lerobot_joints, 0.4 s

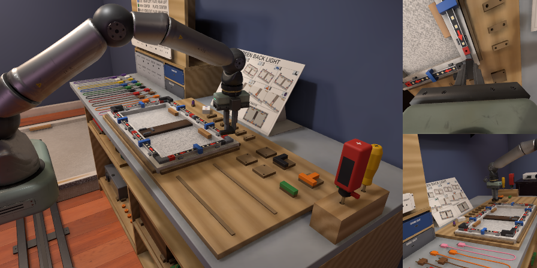R joints 18 51 12 64 -11 65 -80, 687 -131 94, 0 0 -100, 96 -28 0, 15. Torso joints 453. Camera 133 -839 502, 47 76 -44, 85 -53 0
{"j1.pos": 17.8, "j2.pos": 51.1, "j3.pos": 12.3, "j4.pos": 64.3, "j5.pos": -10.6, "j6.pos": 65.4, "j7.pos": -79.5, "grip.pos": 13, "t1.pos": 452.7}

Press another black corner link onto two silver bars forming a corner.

{"j1.pos": 17.9, "j2.pos": 52.0, "j3.pos": 15.4, "j4.pos": 65.3, "j5.pos": -13.6, "j6.pos": 64.2, "j7.pos": -91.8, "grip.pos": 0, "t1.pos": 452.7}
